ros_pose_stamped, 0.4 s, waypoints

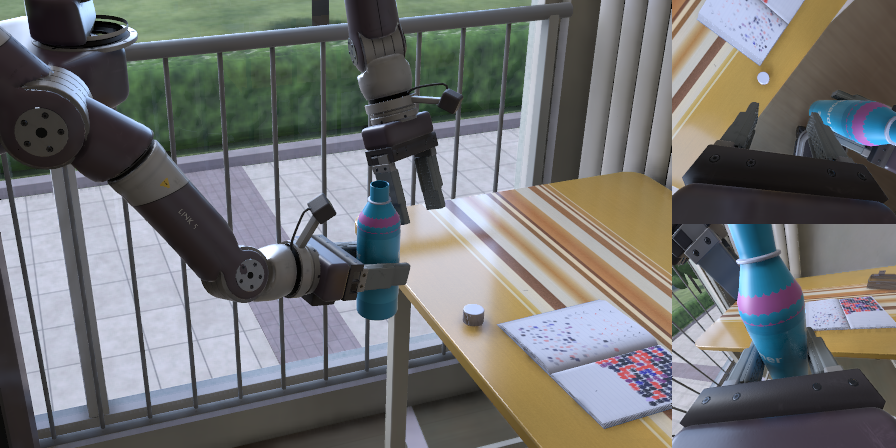R 412 364 129, 26 93 -25, 96 -27 0, 55. L 397 454 171, 38 -7 -92, -3 -100 6, 68. Camera 1047 -470 720, -58 68 -45, 76 65 0
right_pose: {position: {x: 0.4122, y: 0.3642, z: 0.1289}, orientation: {x: -0.630, y: -0.477, z: -0.488, w: 0.370}}
right_gripper: {position: 0.0551}
left_pose: {position: {x: 0.3973, y: 0.4537, z: 0.1715}, orientation: {x: 0.980, y: -0.011, z: 0.194, w: 0.031}}
left_gripper: {position: 0.0684}

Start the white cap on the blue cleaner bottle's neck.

right_pose: {position: {x: 0.4123, y: 0.3642, z: 0.1289}, orientation: {x: -0.630, y: -0.477, z: -0.489, w: 0.370}}
right_gripper: {position: 0.0459}
left_pose: {position: {x: 0.4757, y: 0.4959, z: 0.0819}, orientation: {x: 0.995, y: 0.099, z: 0.004, w: -0.003}}
